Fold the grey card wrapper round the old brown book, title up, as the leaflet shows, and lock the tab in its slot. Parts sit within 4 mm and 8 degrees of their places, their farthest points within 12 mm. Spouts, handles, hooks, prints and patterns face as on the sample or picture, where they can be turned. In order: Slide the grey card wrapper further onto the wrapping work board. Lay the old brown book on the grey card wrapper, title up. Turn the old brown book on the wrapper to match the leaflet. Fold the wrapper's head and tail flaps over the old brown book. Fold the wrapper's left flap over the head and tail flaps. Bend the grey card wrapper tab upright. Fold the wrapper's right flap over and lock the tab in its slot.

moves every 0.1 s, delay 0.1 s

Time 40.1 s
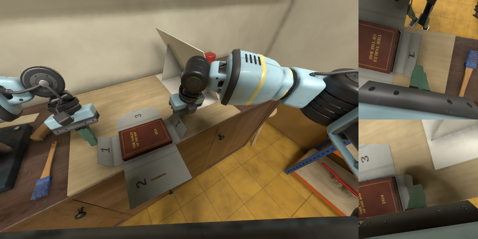C548 R505592337481596522589508544000e588540300 L431592305519596479411508456000e371535258 E498548

R491501496493495516500 L509501504507494484500
R493507497493494516500 L507507503507495484500
R494512497493495515500 L506512503507495485500
R494514498494496513500 L506513503506495487500
R496511499496497508500 L504511502502497491500
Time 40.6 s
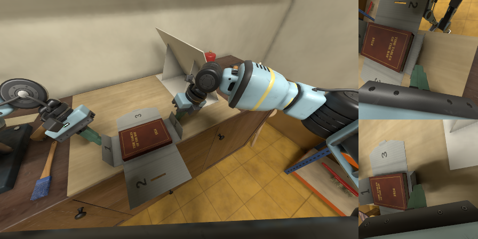C548 R501594335454589507579537549000e595550298 L435595306546589494422537451000e366540248 E498548

R497506499498499503512 L502505501498499495512
R497499499 L503498501493500496500
R495494498500500500523 L505493501490500496522
R490492496 L510492504492500497500
R486493493 L515492506e508494516
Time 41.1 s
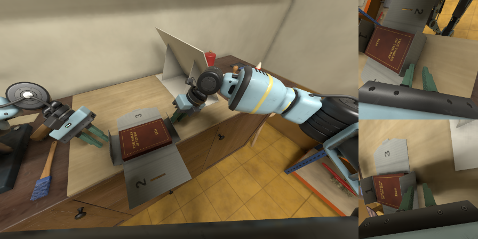C548 R499595335450586504576543549024e596553297 L437595307555583487426540446022e366543248 E498548

R482497490 L520492509498502503500
R481501487 L523491511497503507500
R483504488500500499500e488497504 L524495515496505510500
R488505492501500498500 L522500518495506512516
R493504496 L521502518494506513500
